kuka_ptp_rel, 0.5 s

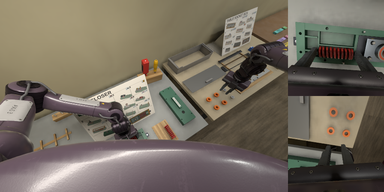R joints 91 63 -115 70 -67 8 -36, 496 -491 179, 0 0 -100, -71 -71 -1, 26. L joints 62 33 -116 110 -54 -23 11, 230 85 40, -18 -10 -98, -51 86 0, 97. Torso joints 924. Base. Head 0 60. Camera 123 -2 768, 50 0 -87, 0 -100 0

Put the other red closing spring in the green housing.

R: PTP_REL {A1 -0.08, A2 -0.03, A3 -0.01, A4 -0.08, A5 0.08, A6 0.03, A7 -0.03}
L: PTP_REL {A1 3.25, A2 0.84, A3 2.48, A4 5.87, A5 -4.84, A6 0.64, A7 8.05}
